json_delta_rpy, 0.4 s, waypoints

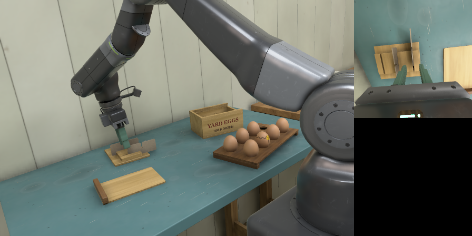R 687 112 63, -3 -14 -99, -98 18 0, 34. Base. Camera -143 460 405, 79 -53 -30, -59 -80 -11

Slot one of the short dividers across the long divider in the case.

{"arm": {"position": {"x": -2.2, "y": -9.2, "z": 8.5}, "rotation": {"roll": 32.2, "pitch": -5.3, "yaw": -1.5}}, "base": {"forward": 0.1, "left": -0.1, "turn_left": 0.0}}
